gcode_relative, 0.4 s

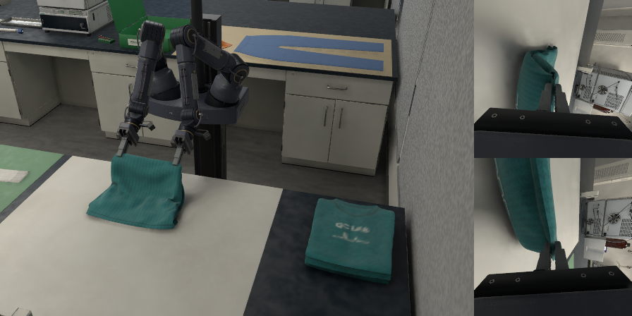R 618 -115 136, 87 0 -50, 50 0 87, 7. L 619 120 136, 87 0 -50, 50 0 87, 6. Base. Camera 2052 734 1128, -82 -21 -53, -25 97 0

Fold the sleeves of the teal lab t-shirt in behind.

T1 G91 G1 X-40.3 Y0.3 Z-35.6 A0.0 B0.0 C0.0 S4.2
T2 G91 G1 X-40.2 Y0.4 Z-36.6 A0.0 B0.0 C0.0 S4.3
